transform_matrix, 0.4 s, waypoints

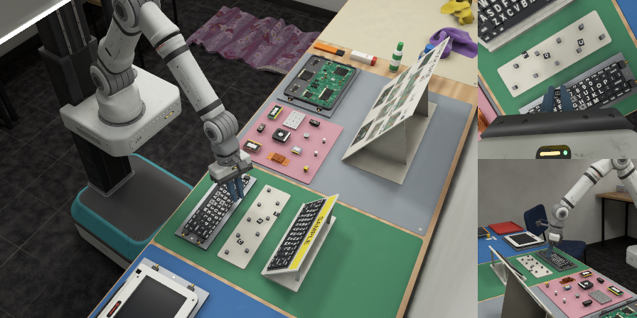R 635 -96 52, 29 -9 -95, -32 -95 0, 12. Camera 1119 -731 1085, -40 54 -74, 80 60 -1
matrix: 0.902 -0.319 0.291 0.635 -0.304 -0.948 -0.094 -0.096 0.306 -0.004 -0.952 0.052; gripper: 0.012

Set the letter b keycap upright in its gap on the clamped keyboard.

matrix: 0.448 -0.879 0.162 0.594 -0.828 -0.477 -0.294 -0.123 0.336 -0.003 -0.942 0.045; gripper: 0.009
